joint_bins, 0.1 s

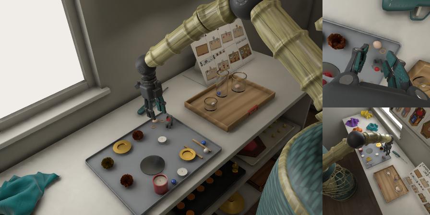R joints 123 10 23 81 -29 -57 23, 845 -138 73, -13 -1 -99, 4 -100 0, 49. Torso joints 605. Base. Camera 3 439 876, 64 -46 -61, -63 -77 -8

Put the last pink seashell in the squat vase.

127 127 128 127 128 129 128 113 128 128 128 128
